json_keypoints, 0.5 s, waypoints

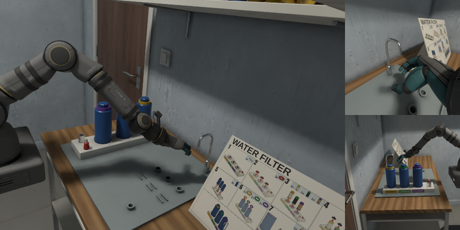R 625 -248 136, 64 25 -73, 38 -92 1, 38, tips 13 14 104, 20 64 105, 5 64 105. Base. Camera 66 -805 608, 61 69 -39, 78 -62 12
{"arm": {"points": [548.9, -278.3, 223.3, 614.2, -221.1, 135.5, 636.4, -274.5, 136.4], "thumb": [12.6, 13.9, 104.4], "index": [20.4, 64.3, 104.9], "middle": [5.5, 64.4, 105.3]}, "base": [0.0, 0.0, 0.000]}

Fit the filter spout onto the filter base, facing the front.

{"arm": {"points": [616.9, -318.0, 134.8, 714.3, -271.5, 75.0, 724.3, -328.5, 74.9], "thumb": [12.8, 13.7, 103.9], "middle": [5.4, 64.4, 104.8]}, "base": [-0.1, 0.1, 0.000]}
